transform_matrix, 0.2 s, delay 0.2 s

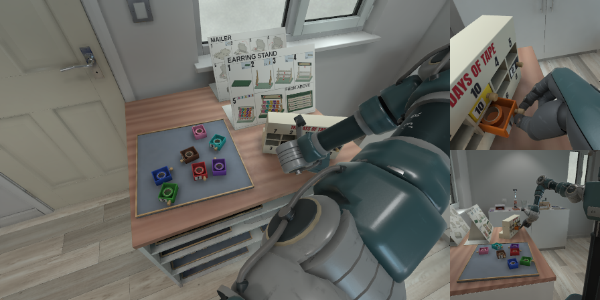R 170 -603 888, 35 -54 -76, -84 -55 0, 0, tips 16 38 124, 16 58 125, 6 45 63, -10 42 56, -22 42 51. Base. Head -50 48. Camera 102 -67 1421, 43 -51 -74, -77 -64 0
matrix: 0.416 -0.838 0.354 0.170 -0.642 -0.546 -0.538 -0.603 0.644 -0.003 -0.765 0.888; gripper: 0.000; thumb: 0.016 0.038 0.124; index: 0.016 0.058 0.125; middle: 0.006 0.045 0.063; ring: -0.010 0.042 0.056; little: -0.022 0.042 0.051
base: 0.000 0.000 0.000
head: -0.872 0.833

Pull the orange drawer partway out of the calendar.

matrix: 0.417 -0.838 0.352 0.164 -0.644 -0.546 -0.536 -0.595 0.642 -0.003 -0.767 0.887; thumb: 0.018 0.064 0.112; index: 0.021 0.033 0.113; little: -0.021 0.041 0.051
